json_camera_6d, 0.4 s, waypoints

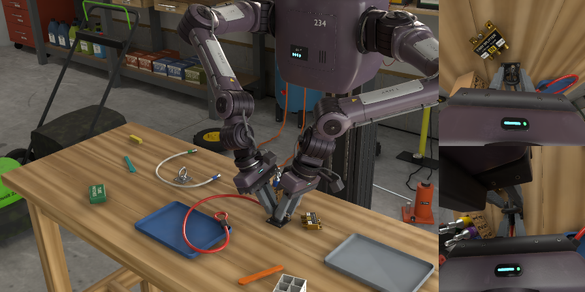R 132 155 1382, 43 86 26, -66 50 -57, 12. L 164 164 1359, -29 82 49, -67 19 -71, 34. Base. Camera 778, -5 -90 -43
{"right": {"position": [0.132, 0.155, 1.382], "rotation": [0.618, -0.076, -0.782, -0.656, 0.499, -0.567], "gripper": 0.012}, "left": {"position": [0.164, 0.164, 1.359], "rotation": [0.677, 0.541, -0.499, -0.675, 0.187, -0.714], "gripper": 0.034}, "base": [0.000, 0.000, 0.000]}

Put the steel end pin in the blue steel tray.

{"right": {"position": [0.132, 0.155, 1.382], "rotation": [0.619, -0.078, -0.781, -0.654, 0.500, -0.568], "gripper": 0.000}, "left": {"position": [0.164, 0.164, 1.359], "rotation": [0.677, 0.541, -0.498, -0.675, 0.187, -0.714], "gripper": 0.000}, "base": [0.000, 0.000, 0.000]}
